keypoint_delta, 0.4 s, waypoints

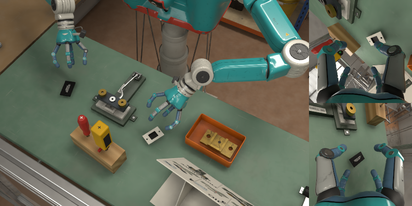R -328 1012 831, 7 72 -69, -99 -5 -15, 84, tips 0 -49 123, 49 0 123, 0 49 123, -49 0 123. L -1 1012 599, -64 70 -32, 47 68 56, 84, tips 0 49 123, 49 0 123, 0 -49 123, -49 0 123. Base. Camera 1130, -1 84 54, 100 2 0

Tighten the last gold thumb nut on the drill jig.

done
